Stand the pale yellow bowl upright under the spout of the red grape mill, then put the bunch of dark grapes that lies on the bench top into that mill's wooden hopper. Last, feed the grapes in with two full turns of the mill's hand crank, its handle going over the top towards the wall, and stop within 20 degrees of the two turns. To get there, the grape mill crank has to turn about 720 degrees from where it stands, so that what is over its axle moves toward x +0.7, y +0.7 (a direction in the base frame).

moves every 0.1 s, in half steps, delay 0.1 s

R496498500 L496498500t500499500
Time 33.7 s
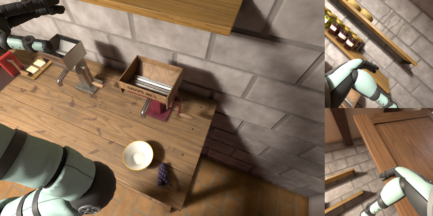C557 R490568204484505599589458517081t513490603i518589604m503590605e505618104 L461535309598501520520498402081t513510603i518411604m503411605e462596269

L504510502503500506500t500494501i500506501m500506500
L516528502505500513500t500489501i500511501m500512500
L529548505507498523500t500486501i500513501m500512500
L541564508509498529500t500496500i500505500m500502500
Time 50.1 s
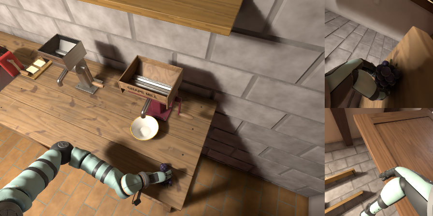C557 R490568205484505599589458517081t513490603i518589604m503590605e505618104 L497719304527588540407534488036t513483604i517433606m503436605e397674314

hold
hold
hold
hold
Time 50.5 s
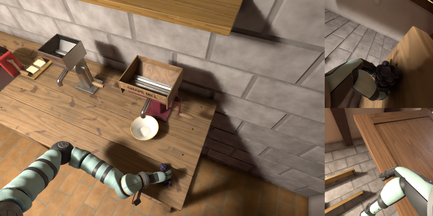C557 R490568205484505599589458517081t513490603i518589604m503590605e505618104 L497719304527588540407534488035t513483604i518434605m503437605e397674314

L500496498
hold
hold
hold
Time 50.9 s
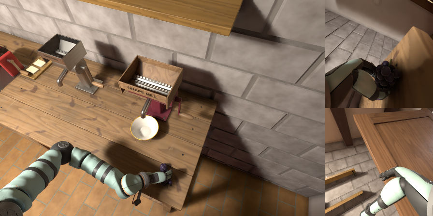C557 R490568205484505599589458517081t513490603i518589604m503590605e505618104 L498719304527588540407534487035t513483604i518434605m503437605e397675314

L500486498
L498472498
L498460498
L498450498e505476513
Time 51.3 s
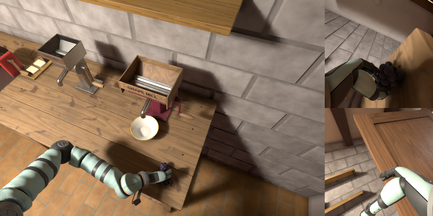C557 R490568205484505599589458517081t513490603i518589604m503590605e505618104 L498715304527588540407534487034t513483604i518435605m503437605e397674315

L498446500e506474515
L498450498e505478512
L498468498
hold
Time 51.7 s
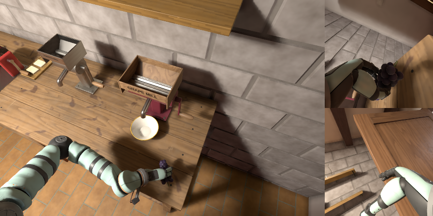C557 R490568205484505599589458517081t513490603i518589604m503590605e505618104 L498705304527588540407534488034t513483604i518435605m503437605e398669318

hold
Lt499490498i500504500
L498492500
L498468502500496500500
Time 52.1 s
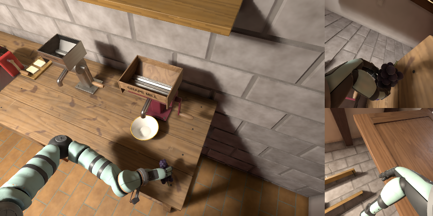C557 R490568205484505599589458517081t513490603i518589604m503590605e505618104 L498705304527588540407534488034t513483604i518435605m503437605e398668318

L499440506500492498500
L497418512500490498500
L496404519500488500500e514460519
L495398527498486498500e514454521
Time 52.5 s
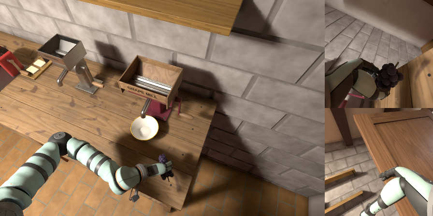C557 R490568205484505599589458517081t513490603i518589604m503590605e505618104 L497691306525588541408535482034t512482604i518435605m503437605e399665320

L494396535498484498500e512454519
L492400541500482498500e512452515
L493402545500482498500
L493404549498482498500
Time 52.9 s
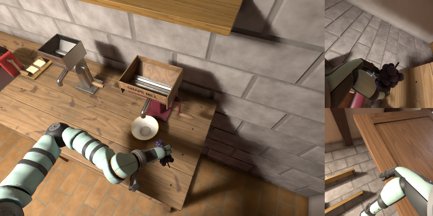C557 R490568205484505599589458517081t513490603i518589604m503590605e505618104 L496669314521588543411535470034t512482604i518435605m503437605e402654324

L492408553498482498500
L490412559500482498500
L491414561500482498500
L491416565500480498500
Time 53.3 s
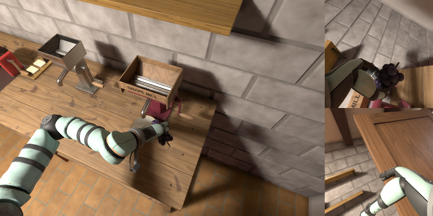C557 R490568205484505599589458517081t513490603i518589604m503590605e505618104 L494650327516589544417536458034t512482604i518435605m503437605e402643326

L491420569500478498500
L490426574500480496500t501490498
L490430577502480496500
L489436584502478498500
